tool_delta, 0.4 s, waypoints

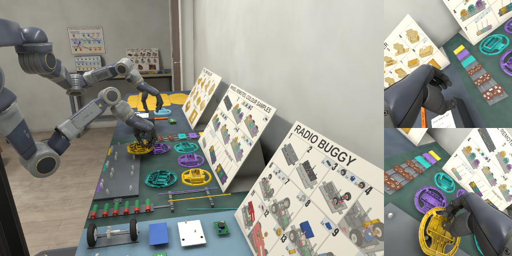R -193 418 964, 1 100 0, 97 -1 23, 6, tips 15 38 124, 24 58 125, 6 59 125, -10 43 56, -22 42 51. L -198 348 1227, 0 100 0, -99 0 -16, 31, tips 15 -24 124, 21 -69 125, 4 -70 125, -12 -70 122, -27 -73 109. Base. Camera 473, -1 34 94, 100 2 0

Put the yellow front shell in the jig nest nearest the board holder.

R558450501501500507494t502514495i499492497m500495498r500500500l500500500 L500500500500500500499t500500500i500500500m500500500r500500500l500500500 B500500500
